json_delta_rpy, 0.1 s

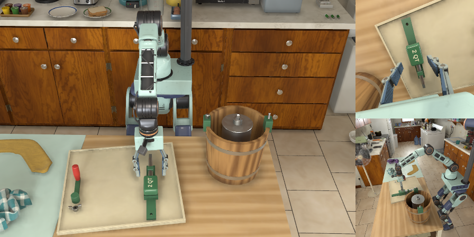R 633 15 113, 0 0 -100, 9 -100 0, 80. Base. Camera 1650 133 1117, -80 -2 -60, -2 100 0

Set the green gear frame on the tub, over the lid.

{"arm": {"position": {"x": 0.6, "y": -0.6, "z": -11.3}}}
